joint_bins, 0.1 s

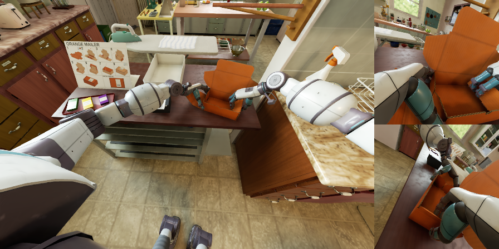R joints 90 39 -80 80 100 -53 -54, 792 -112 43, 9 -1 -100, 14 99 1, 37, tips 21 29 153, 30 87 155, 5 87 155. L joints 63 42 -54 88 73 -32 40, 806 93 34, -3 -73 -68, -100 4 -1, 119, tips 22 19 148, 30 -142 146, 5 -134 152. Torso joints 489. Base. Head 18 55. Camera 179 22 623, 55 18 -82, 31 -95 0

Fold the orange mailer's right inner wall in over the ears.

128 128 128 127 128 127 127 65 128 129 128 128 128 128 128 129 128 128 128 128 128 128 128 128 255 128 128 128 128 128 128 128 128 128 128 128 128 128 128 128
